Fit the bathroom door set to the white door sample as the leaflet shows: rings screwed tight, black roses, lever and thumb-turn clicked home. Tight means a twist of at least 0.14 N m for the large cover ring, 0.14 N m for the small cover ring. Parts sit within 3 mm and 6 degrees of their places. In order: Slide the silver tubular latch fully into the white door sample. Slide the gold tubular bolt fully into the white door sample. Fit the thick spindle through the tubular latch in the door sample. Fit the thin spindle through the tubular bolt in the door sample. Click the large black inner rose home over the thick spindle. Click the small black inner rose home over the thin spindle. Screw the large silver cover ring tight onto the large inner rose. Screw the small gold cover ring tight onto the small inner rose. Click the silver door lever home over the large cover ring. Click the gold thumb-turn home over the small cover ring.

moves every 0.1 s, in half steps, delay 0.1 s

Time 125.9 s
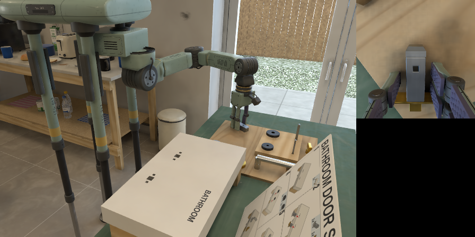C525 R562621500499600501416500446037e517567578

hold
hold
hold
hold
hold
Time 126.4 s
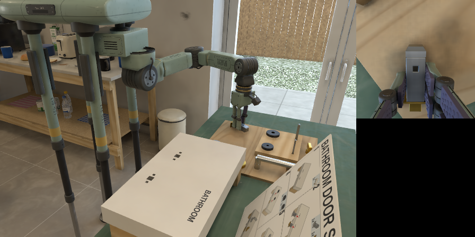C525 R562621500499600501416500446021e517567578

hold
hold
R500478500
R498452499500500497500
R493426492
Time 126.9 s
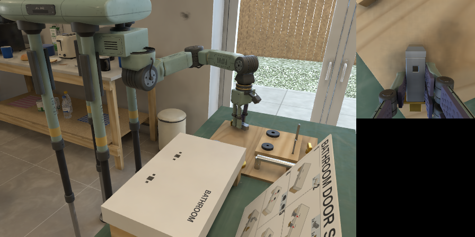C525 R562616500500600500416501446021e517564578

R485410484498498496500
R467408463494494488500
R449420447492492484500
R446444442490492483500
R449470445491492486500e506486492
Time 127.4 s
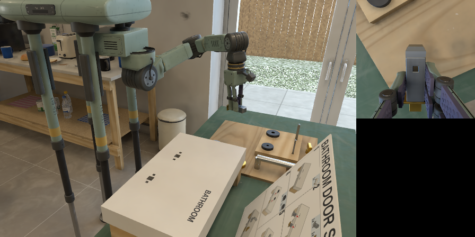C525 R553595491511599496419506442021e516554577

R459486457491494488500e506494492
R466494465492496491500
R463494460492496491500
R452492447491494488500
R437490431490490487500
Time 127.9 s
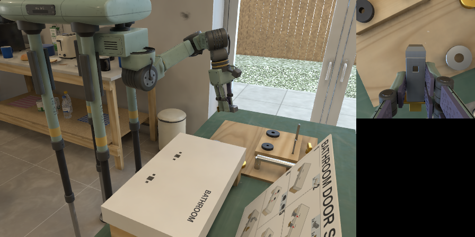C525 R542592479522597489423511437021e517550574

R424490421487490488500
R418490416486490492500
R415488412485490496500e552464409
R417488414486490502500e561482394
R417488414488490506500e566496377
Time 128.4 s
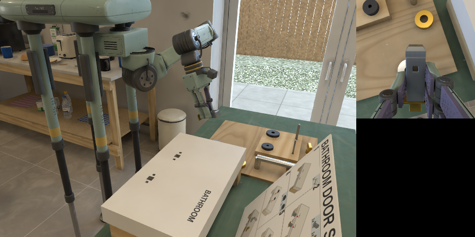C525 R520589457532593481431509428021e527538557

R414488414488492509500e557498366
R414488414488492509500e542494362
R416488415490490510500e532502352
R418488416494490511500e514496354
R417488414498490513500e500500348
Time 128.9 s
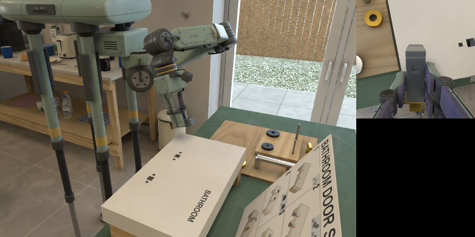C525 R495585431526594476438496421021e541535511

R416488415502490514500e488500354
R416490418507490518500e470490369
R413490416513488520500e457482376
R415492417517488520500e450488383
R418498419517490520500e448502389
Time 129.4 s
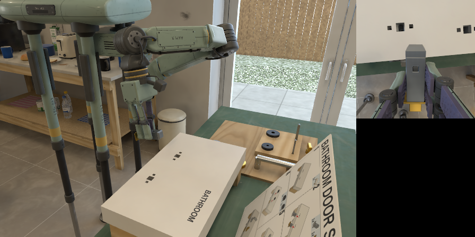C525 R474583410514598486447495415021e535533481

R429520425516490519500
R444544434515492516500
R467566453509494512500
R484580471504496508500
R499572484
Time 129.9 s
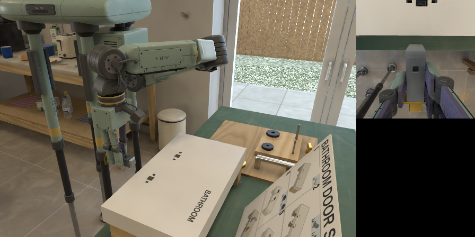C525 R458596392500600500455501411021e523540455

R505550494
R506524499
hold
hold
hold
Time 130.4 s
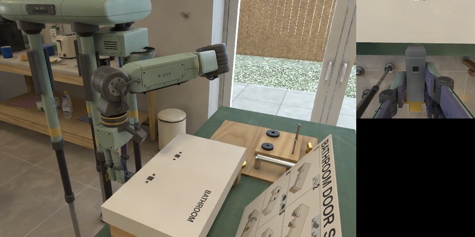C525 R459603392500600500455500411021e524543454

R503498500
R505498496502500501500
R509500494
R511500496500502503500
R511498496
R509498494
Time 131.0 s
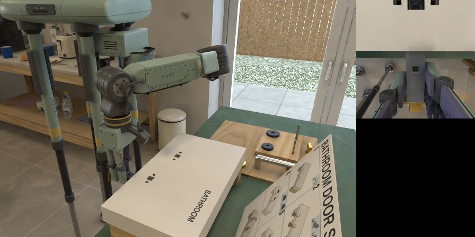C525 R461603391498600501454500411021e525544455

R509500494
R511500496
R511500496
R511500496
R508500496
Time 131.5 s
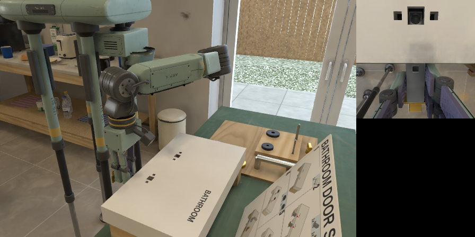C525 R464603389498600501454500411021e526545456

hold
hold
R500498500
hold
R500500500500500500510
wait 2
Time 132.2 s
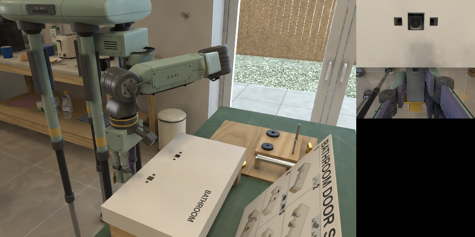C525 R464603389498600501454500411023e526545456

hold
R500490500
R500470500
R495462504498500496476e491484498
R483470510496500489500
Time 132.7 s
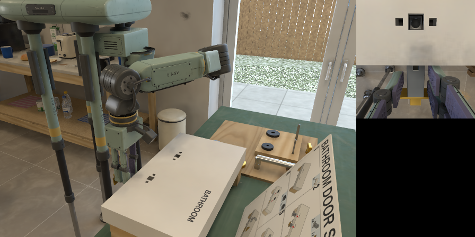C525 R464600389498600501454500411031e525543456

R467486521490500480500
R453500530485500469500e465470477
R444510536483500465500e454482461
R446512532484500468500e445476460
R455520527486500472500e449482462
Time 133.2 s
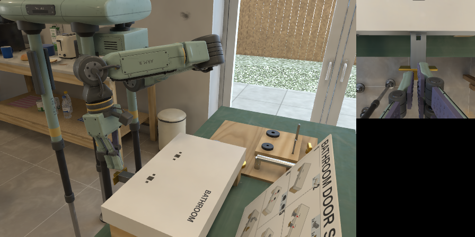C525 R453597396522597489454500411005e515535449

R472534517491500481500e469516465
R490540507e489538472
R504532498e504530488
R516518492500500500500e512514501
R524508488
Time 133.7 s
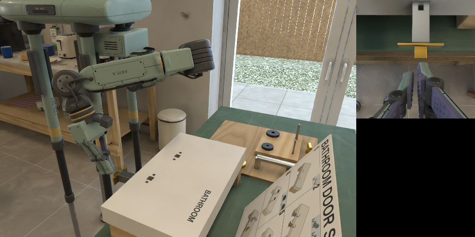C525 R449605399533593483454501411005e511539443

R529502484
R536502482
R532500487
R528500486
R526500485
